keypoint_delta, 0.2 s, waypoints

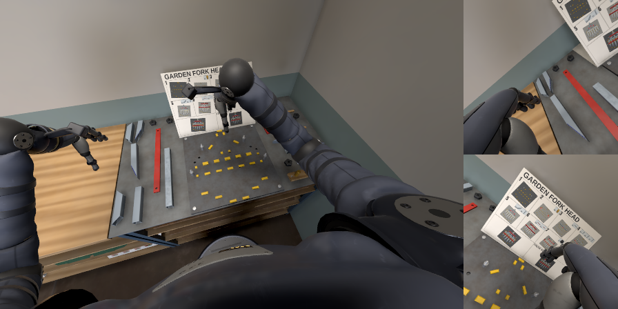R -31 374 409, 0 100 0, -25 0 97, 96, tips 15 -12 123, 23 106 124, 6 106 125, -11 40 73, -22 37 68. L -431 412 288, 0 100 0, 25 0 -97, 96, tips 15 12 123, 21 -106 124, 4 -106 125, -13 -107 122, -28 -104 102. Base. Head -14 56. Camera 1477, 0 83 56, 100 0 0

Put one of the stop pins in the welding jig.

R500500500t500500500i500500500m500500500r500499498l500502493 L500500500 B500500500
